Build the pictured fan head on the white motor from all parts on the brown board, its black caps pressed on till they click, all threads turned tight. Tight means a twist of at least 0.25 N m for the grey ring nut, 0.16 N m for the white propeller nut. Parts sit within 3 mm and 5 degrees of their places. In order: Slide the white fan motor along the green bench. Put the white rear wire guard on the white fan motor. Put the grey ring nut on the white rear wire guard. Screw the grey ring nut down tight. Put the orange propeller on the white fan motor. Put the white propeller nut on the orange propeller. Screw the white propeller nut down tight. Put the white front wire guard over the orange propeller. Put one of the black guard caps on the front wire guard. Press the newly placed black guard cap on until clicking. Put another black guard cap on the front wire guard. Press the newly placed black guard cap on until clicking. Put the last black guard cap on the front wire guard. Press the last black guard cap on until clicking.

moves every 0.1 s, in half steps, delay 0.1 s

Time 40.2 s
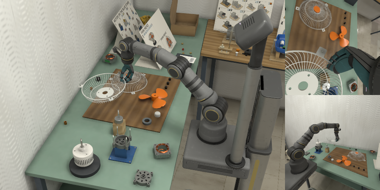C536 R471765644450580466566560544002t514534603i517548604m504549605e541718599

hold
hold
hold
B500503500
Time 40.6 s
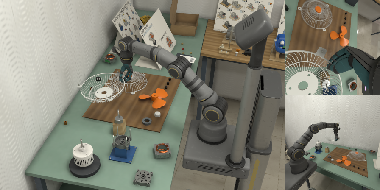C536 R470764643450580466566561545002t514534603i517548604m504549605e541717599

B500513500
B500528500
B500543499
B500554499
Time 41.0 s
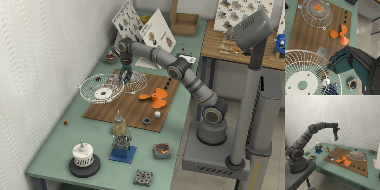C536 R469764637450579466566561545002t514534603i517548604m504549605e539717589

B501560499
B501563500
B500561499
B500556499
